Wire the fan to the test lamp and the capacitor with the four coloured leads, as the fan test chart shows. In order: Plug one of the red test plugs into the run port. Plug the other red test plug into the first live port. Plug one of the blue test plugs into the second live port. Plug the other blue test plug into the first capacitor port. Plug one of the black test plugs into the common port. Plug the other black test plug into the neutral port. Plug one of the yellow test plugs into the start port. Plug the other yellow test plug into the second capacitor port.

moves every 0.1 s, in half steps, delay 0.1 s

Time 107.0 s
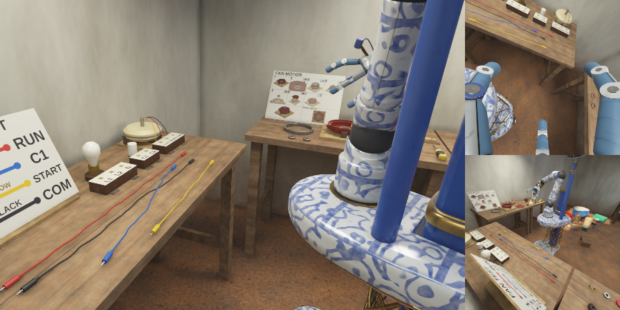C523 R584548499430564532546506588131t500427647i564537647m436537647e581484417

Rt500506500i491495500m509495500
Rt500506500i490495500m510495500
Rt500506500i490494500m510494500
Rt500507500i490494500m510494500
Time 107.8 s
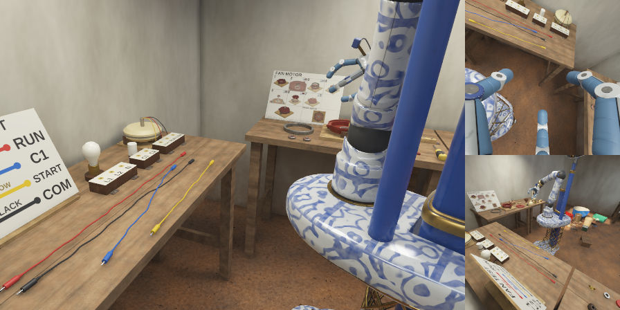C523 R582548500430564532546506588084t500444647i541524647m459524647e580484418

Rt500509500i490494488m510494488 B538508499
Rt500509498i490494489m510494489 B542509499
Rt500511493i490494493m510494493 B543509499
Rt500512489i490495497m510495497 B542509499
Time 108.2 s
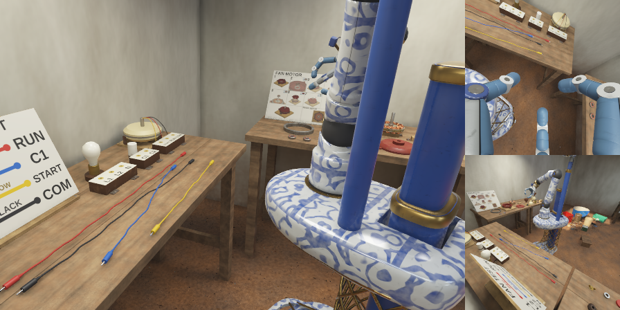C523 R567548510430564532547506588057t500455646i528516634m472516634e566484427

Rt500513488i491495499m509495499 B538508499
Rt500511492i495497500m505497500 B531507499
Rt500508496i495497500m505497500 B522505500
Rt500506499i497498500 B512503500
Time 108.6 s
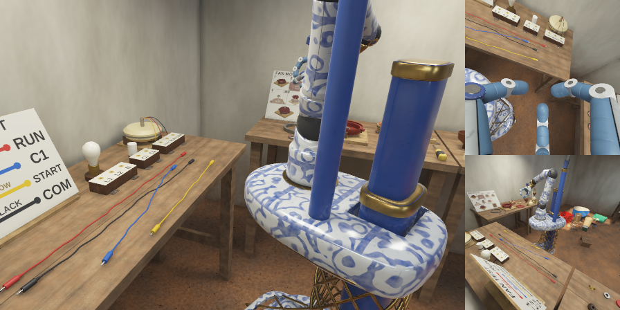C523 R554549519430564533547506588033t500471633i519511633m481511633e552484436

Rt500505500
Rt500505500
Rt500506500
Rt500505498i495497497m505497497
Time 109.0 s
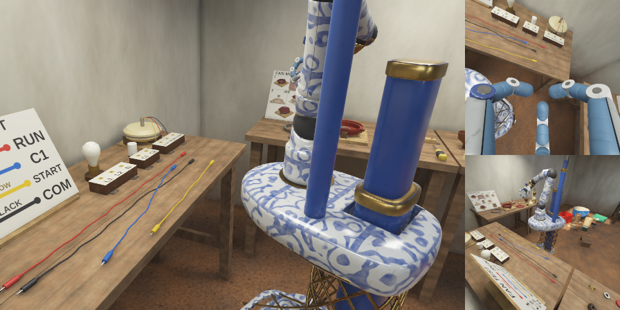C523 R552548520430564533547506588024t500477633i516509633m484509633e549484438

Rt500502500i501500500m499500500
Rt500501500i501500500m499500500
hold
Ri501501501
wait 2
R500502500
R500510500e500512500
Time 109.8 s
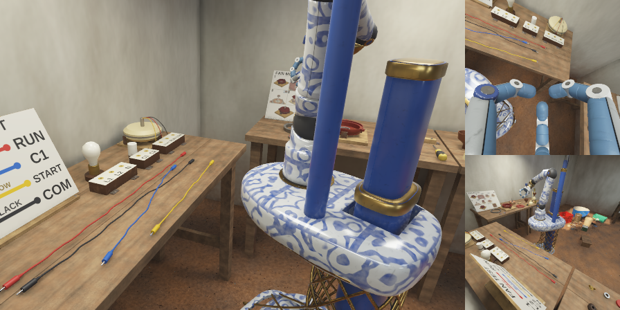C523 R552548520430564533547506588022t500481633i516509633m484509632e549484438

R500522500e500524500
R500534500e500534500
R500544500e501538502
R500548500e502540503
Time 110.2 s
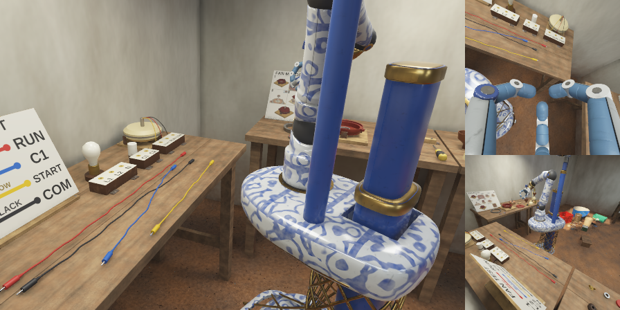C523 R552553520430564533547506588022t500481633i516509633m484509632e549488438

R500546500e501540502
R500542500e500540500
R500540500e500540500
R500536500e499540498
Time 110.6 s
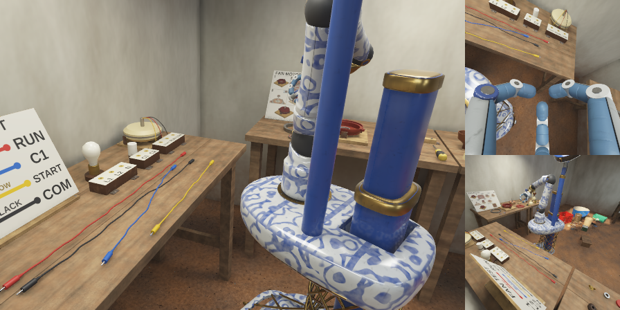C523 R552564520430564533547506588022t500481633i516509633m484509632e549497438

R500536500e500540500
R500540500e500540500
R500542500e500540500
R500536500e500540500
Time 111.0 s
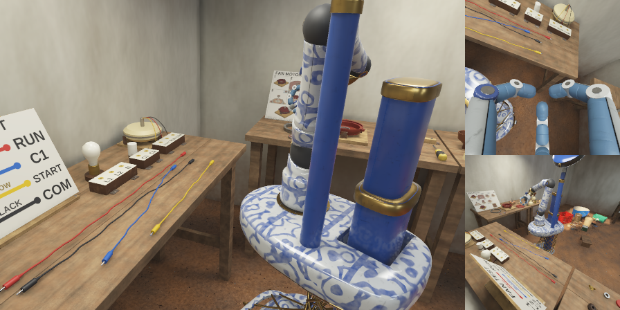C523 R552573520430564533547506588022t500481633i516509633m484509632e549506438

R500538500e500540500
R500540500e500540500
R500538500e500540500
R500538500e500540500
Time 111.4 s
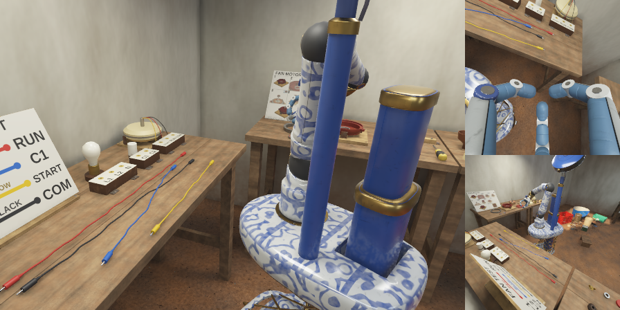C523 R552581520430564533547506588022t500481633i516509633m484509632e549515438

R500538500e500540500
R500536500e499540498
R500528500e498542497
R500516500e498530497
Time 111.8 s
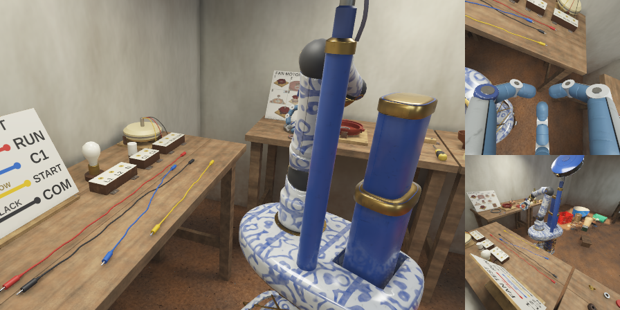C523 R552590520430564533547506588022t500481633i516509633m484509632e549524438

hold
hold
hold
R499502503499498498500
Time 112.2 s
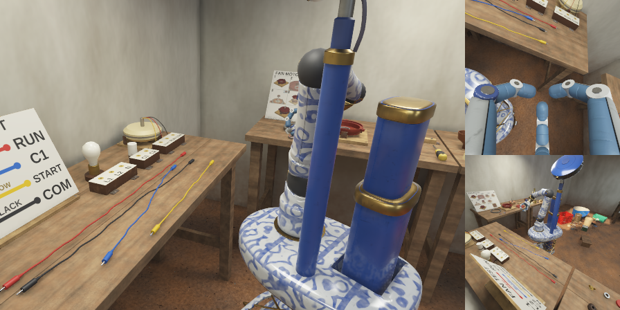C523 R552592520430564533547506588022t500481633i516509633m484509632e549528438

R498506504499490494500
R496510505500480488500
R493516509500468481500
R492522514501456474500e532490537
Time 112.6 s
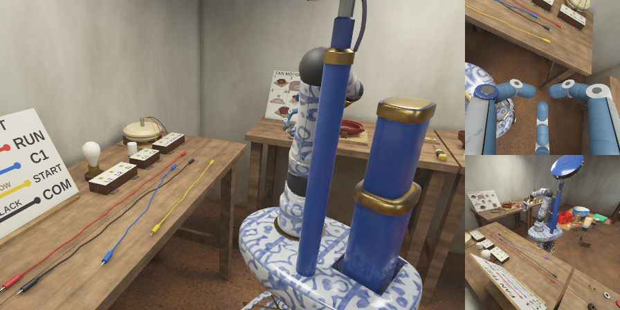C523 R552593520431567527540504592022t500481633i516509633m484509632e550527440

R489526521502444468500e536490548
R486528527503432463500e530490561
R479530538506422459500e521494574
R471530550510412459500e508498584
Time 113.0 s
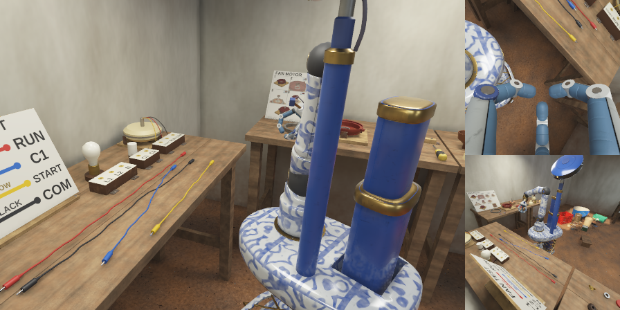C523 R550599524443582501499498600022t500481633i516509633m484509632e557525451

R460528561512404458500
R441526573515398459500
R419524579518392459500
R394522580519388461500e437518582
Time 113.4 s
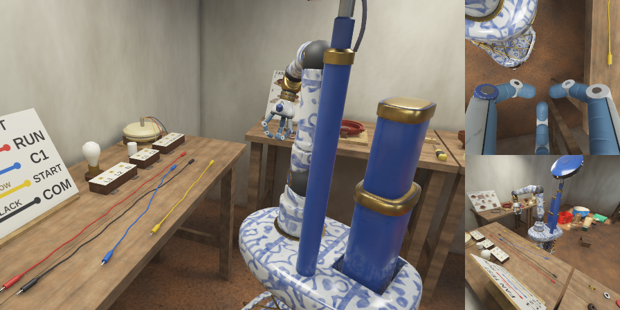C523 R542606537481596480432502573022t500481633i516509633m484509632e556525471

R367518577520386463500e413526568
R341516565521388464500e403532551
R325512546523394468500e401534534
R315510527523400472500e401536513
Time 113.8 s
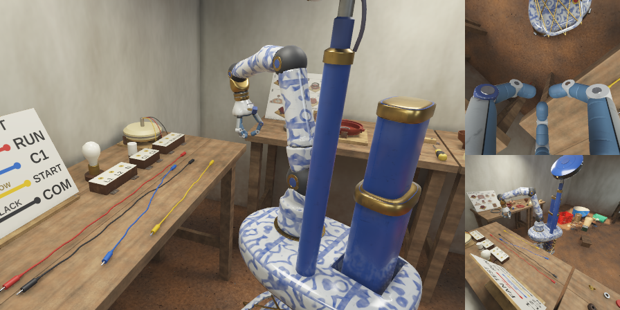C523 R514610553523597496403523498022t500481633i516509633m484509632e539531487

R313510503522406475500e403538497
R319508482522414478500e411538483
R333506467519424482500e420536476
R354506459519436484500
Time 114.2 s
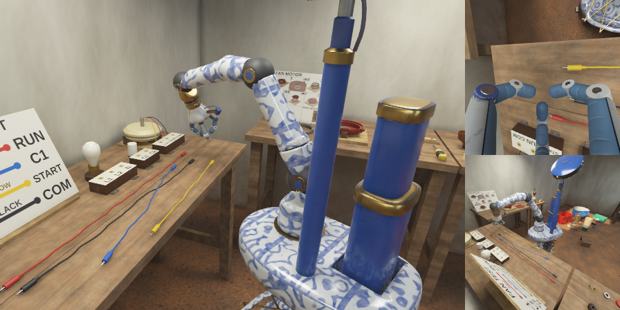C523 R474612556533589532433546441022t500481633i516509633m484509632e517540488

R381506457516450488500
R412504462512462493500
R445502475507476496500
R476500487503488498500
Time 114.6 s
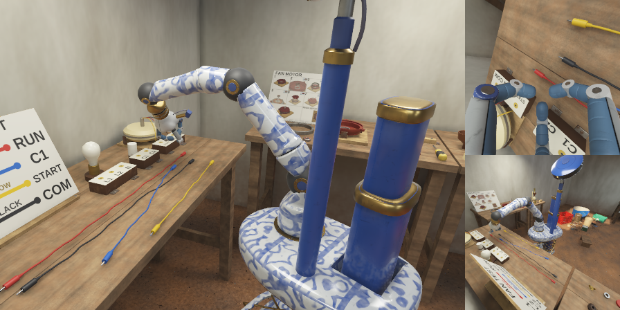C523 R446613548525581553466559427022t500481633i516509633m484509632e504546483

R493500497
hold
hold
hold
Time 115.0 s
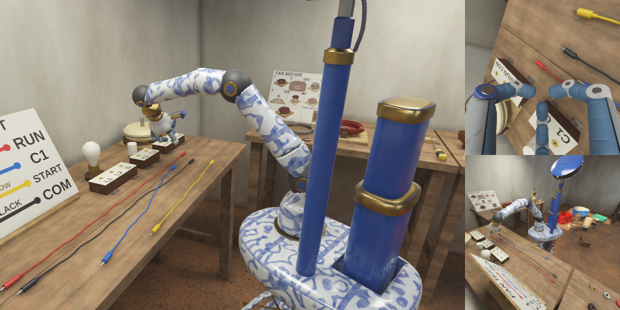C523 R443613546523580556471560426022t500481633i516509633m484509632e503547482

hold
R510504517
R521512534
R523534542498498501500
R523556538
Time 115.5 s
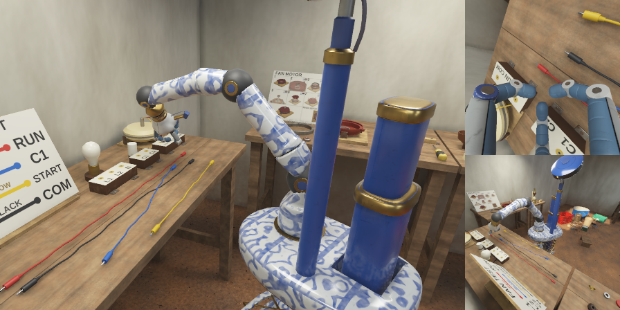C523 R446615551523580556471560426022t500481633i516509633m484509632e504547483

R514558524501498502500
R505544509501498502500
R501522502
hold
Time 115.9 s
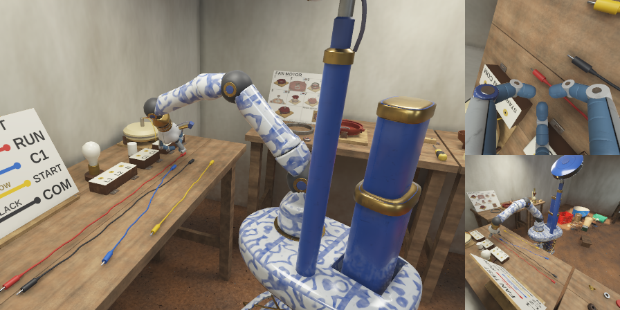C523 R448626555521580556471560425022t500481633i516509633m484509632e504548486

hold
hold
R504516511
R507532524
R509540530
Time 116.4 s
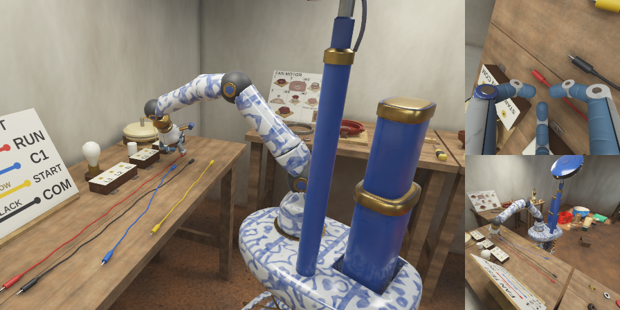C523 R449628556521580556471560425022t500481633i516509633m484509632e503549487

R510540529
R507532519500500500500
R503520510t500503500i497498500m502499500
R502510503t500505500i495498500m504498500
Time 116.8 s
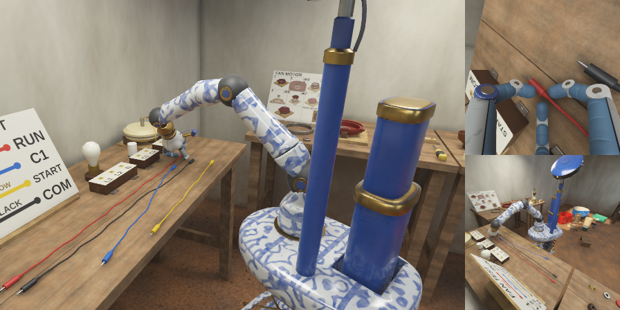C523 R450636562521580556471560425022t500481633i516509633m484509632e501552490

R502510503t500505500i495498500
R501510502t500504500i495499500m504500501
R501510502t500504500i495499500m504500501
R501512502t500499500i495499500m505500501
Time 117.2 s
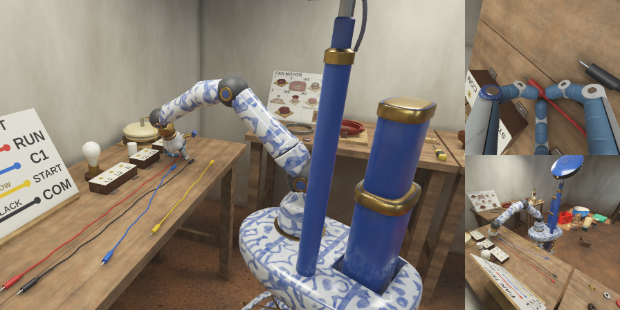C523 R450636562521580556471560425012t500485632i513505632m487505632e501553490

Ri495499500m505499500
Ri500501500m505499500
Ri500502500m505499500
Rt500502499i496501498m503501498
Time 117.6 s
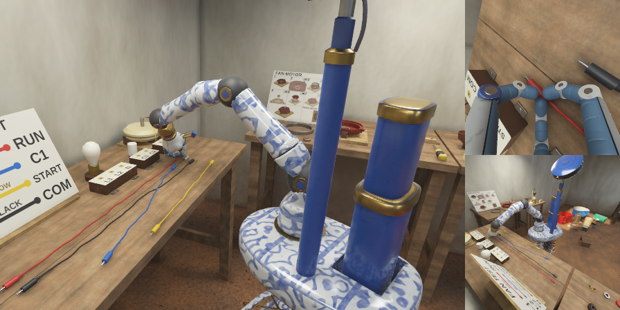C523 R450637562521580556471560425008t500484632i510503633m490503632e501553490

Rt500504498i493500497m505500497
hold
R502508503i494499498
R502496503498502501500t500502500i494499497m505500497
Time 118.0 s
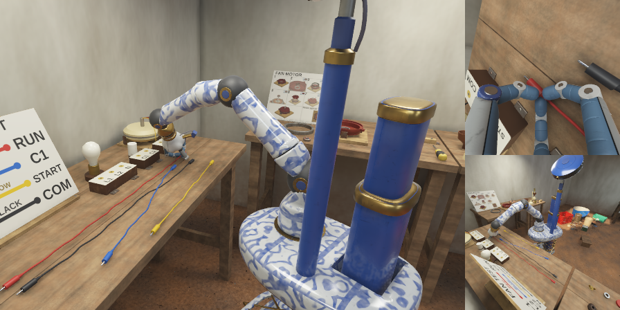C523 R450637562521580556471560425007t500486631i510503632m491503632e501553490

R500482504497506507500i493499496m506499496
R501466506493514516500t500501500i493498495m507498495
R500458507489522525500t500503499i491497495m508497495
R499458510486526532500t500504498i491497494m509497494
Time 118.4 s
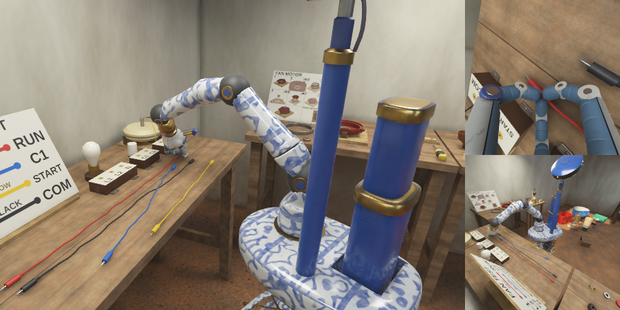C523 R450633563519583552463556425005t500487631i509503632m491503632e504551491

R497458514484528535500t500504498i490496493m510496493
R497458518484530535500t500504498i489496492m511496492
R495460519483530538500t500503499i488496492m511496492
R493462520483530538500t500503499m512496492
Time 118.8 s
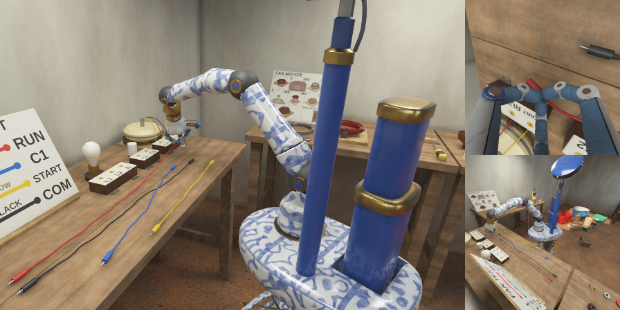C523 R450624566507591540436535431002t500491629i509502632m491502632e510548495

R496464524483530538500t500504499i487495491m513495491
R492468526483530538500t500504498i486495490m514495490
R492470526484530535500t500505498i485494489m515494489
R489474525484530535500t500506497i484494488
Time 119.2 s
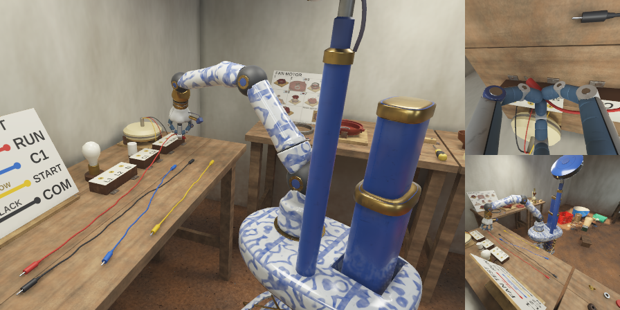C523 R447616570487595529416505446001t500492629i509502633m491502633e517546500

R489478528485530537500m516494488
R489480528483530538500
R486484527483528538500
R486488527485528537500
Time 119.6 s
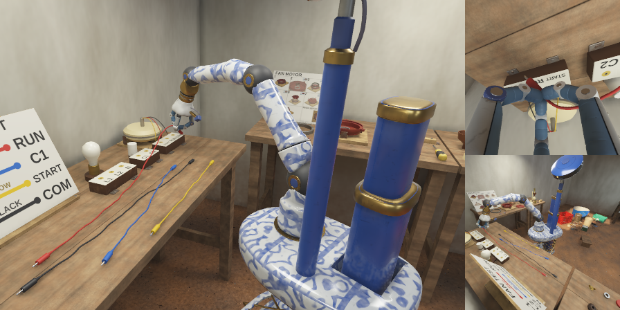C523 R444611576467592522409475468001t500492630i509502633m492502633e522546504

R483492526485530537500
R482496525483530538500
R479500524483530538500
R481504523485530537500
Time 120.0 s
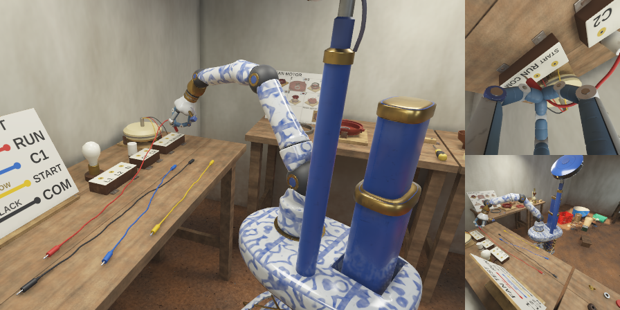C523 R440609582447582521415447493001t500492630i509502633m492502633e526546508

R477508521487528536500
R478512518487526533500
R479514515489522528500
R478518513493512516500
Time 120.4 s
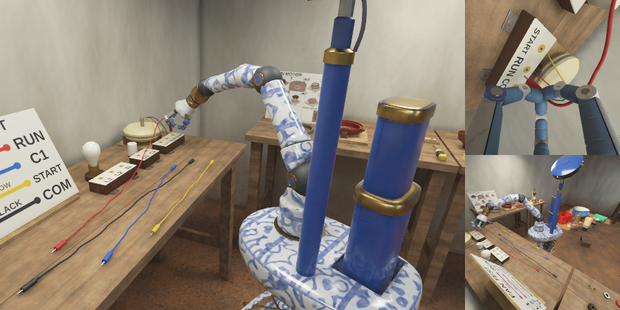C523 R435610587432569526433427517001t500492630i509502633m492502633e530548512

R477520512497504507500
R483512506
hold
hold
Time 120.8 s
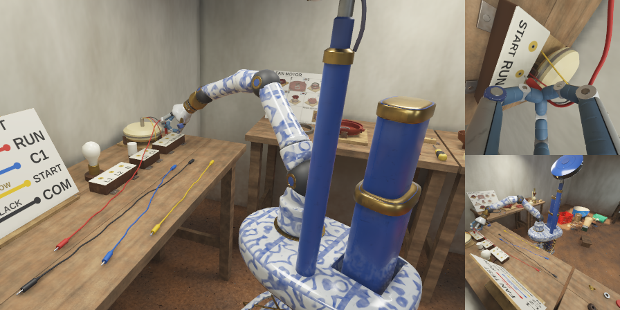C523 R430613589428564527440423524001t500492630i509502633m492502633e529551515

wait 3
R500500500
hold
R503502498
R510508497501500502500
R509510499
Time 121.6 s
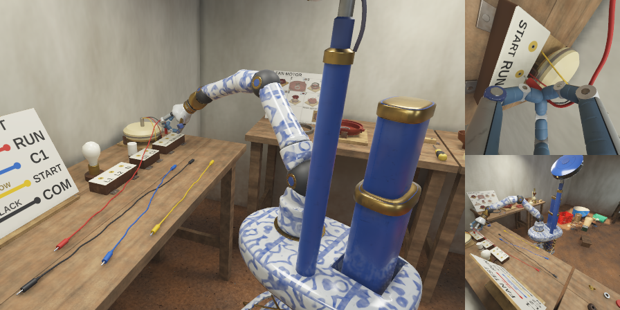C523 R430613589428564527440423523001t500492630i509502633m492502633e529551515

R502510503
R497508507
R495506508
R496506505
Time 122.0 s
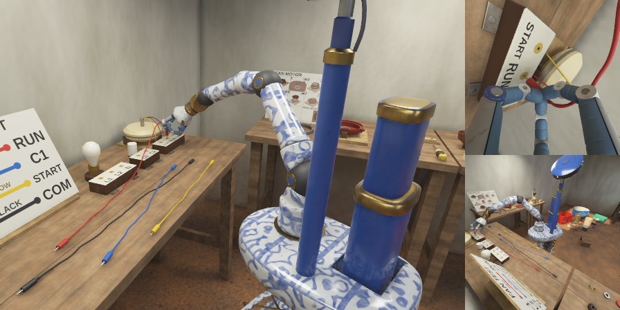C523 R431616590428564528441423523001t500492630i509502633m492502633e530552516

R498508501
R500506500
R502506499
R502506499
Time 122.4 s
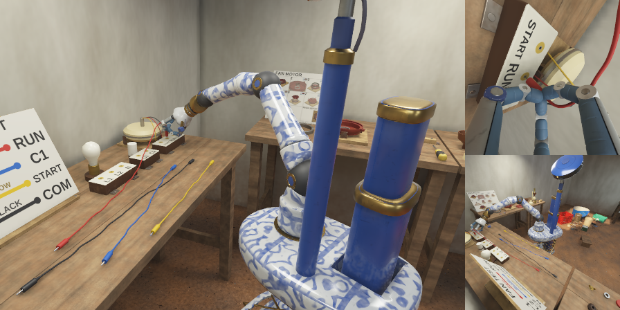C523 R431617590428563528441423523001t500492630i509502633m492502633e530553517

R502504499i483493487
hold
hold
R500510500m516493487
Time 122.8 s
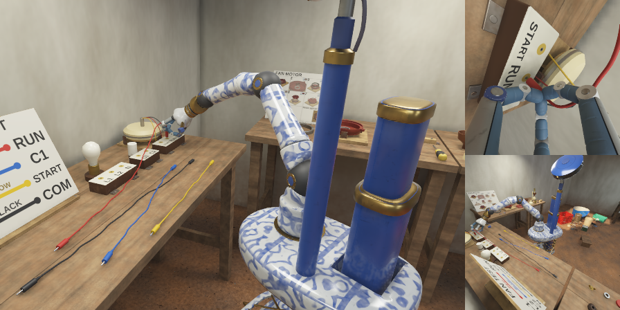C523 R431617590428563528441423523001t500492630i509502634m492502633e530553517

R502516499
R502518499
R500522500
R498526501
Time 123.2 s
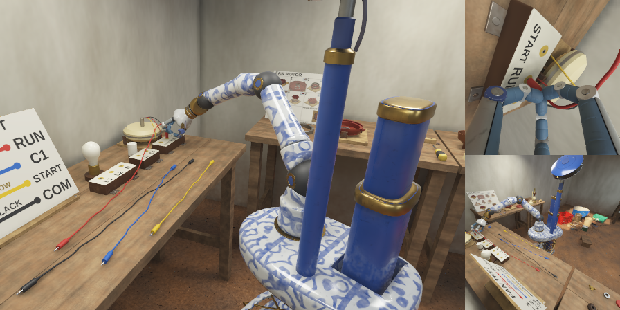C523 R431619590428563528441422523001t500493630i509502634m492503633e530553518

R499524498
R499526498t500505497
hold
hold
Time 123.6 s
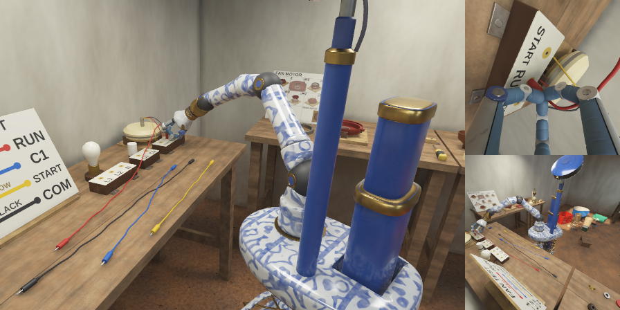C523 R431620590428563529442422523001t500494629i508504633m491505633e531553518

R497514499
R497504499
R497498499t500500499i489494491m511494491
R497494499t500493501i500501496m501500496
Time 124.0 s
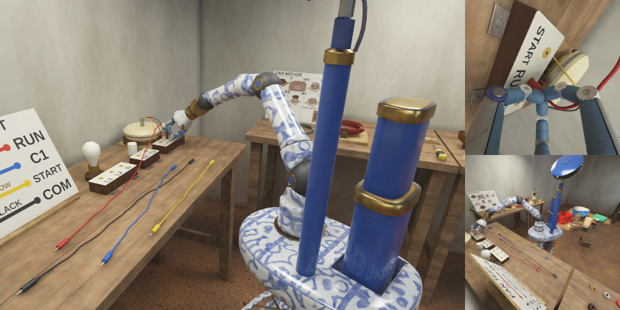C523 R431620590428563528441423523001t500494630i508504634m491504633e530553518

R500494500t500488503i507506499m493505499
R500492500t500488503i509507499m492507499
R504492500i509507501m491507501
R506492499t500497501i504503501m496503501
